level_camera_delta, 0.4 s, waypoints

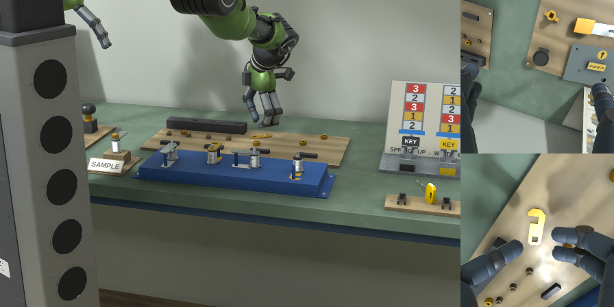R 64 520 1563, 0 100 0, 46 0 -89, 30, tips 0 -24 130, 12 23 131, -12 23 131. L -368 337 1614, 14 99 -2, -98 15 10, 126, tips 0 75 145, 12 -74 147, -12 -74 147. Base. Camera 552, -1 35 94, 100 1 0

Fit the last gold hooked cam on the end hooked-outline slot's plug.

R500533502501501501499t500500500i500500500m500500500 L500500500 B500500500
